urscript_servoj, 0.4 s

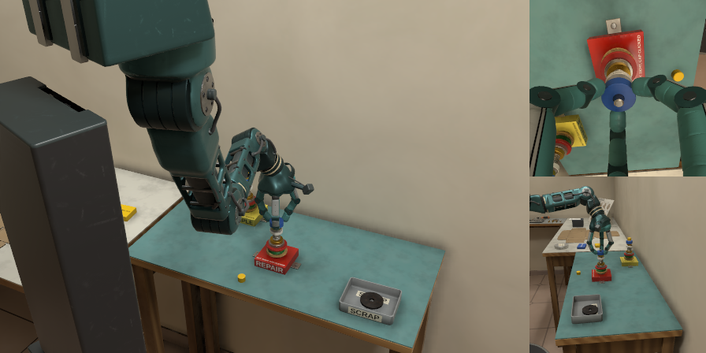R joints -35 22 77 -32 -75 -127, 497 221 134, 0 0 -100, -96 29 0, 32, tips 0 -23 152, 22 13 152, -21 12 152. Torso joints 825. Base. Camera -330 -638 949, 59 64 -50, 73 -68 -2
servoj([-0.6053, 0.3860, 1.3519, -0.5501, -1.3014, -2.2082])
rq_move(200)
set_thumb([0.000, -0.023, 0.152])
set_index([0.022, 0.013, 0.152])
set_middle([-0.021, 0.012, 0.152])
set_torso([0.825])
set_base([0.000, 0.000, 0.0000])

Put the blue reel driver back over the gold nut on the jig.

servoj([-0.6088, 0.3921, 1.3776, -0.5641, -1.3517, -2.1844])
rq_move(189)
set_thumb([0.000, -0.028, 0.153])
set_index([0.024, 0.014, 0.152])
set_middle([-0.024, 0.013, 0.153])
set_base([0.000, 0.000, 0.0001])
